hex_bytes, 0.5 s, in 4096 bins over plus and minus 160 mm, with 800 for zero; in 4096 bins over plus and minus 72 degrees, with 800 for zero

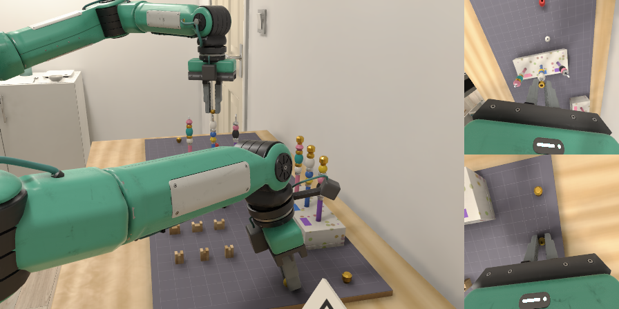R 96 422 560, 27 96 6, 21 0 -98, 15. L -47 258 1022, 0 100 0, 99 0 -17, 14. Base. Camera 450, 0 35 94, 100 0 0

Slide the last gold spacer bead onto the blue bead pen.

800800800800800800E5C800802894800800800E96800800800
